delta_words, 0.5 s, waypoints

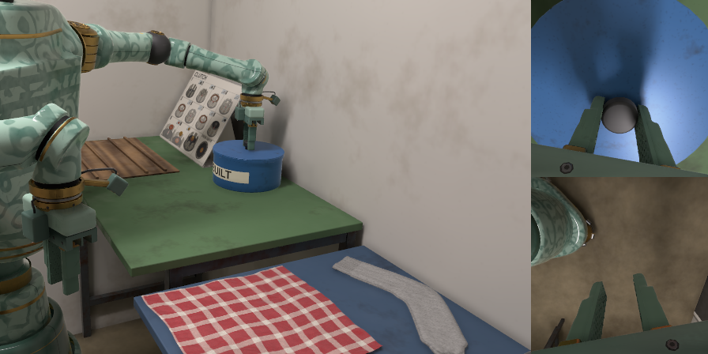R -264 400 665, 0 100 0, 77 0 -64, 30. L -22 420 1539, 0 100 0, 34 0 -94, 33. Base. Camera 537, 2 32 95, 100 -7 0

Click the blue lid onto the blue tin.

R right 0 ccw 1 L down 6 close 33 B500500500
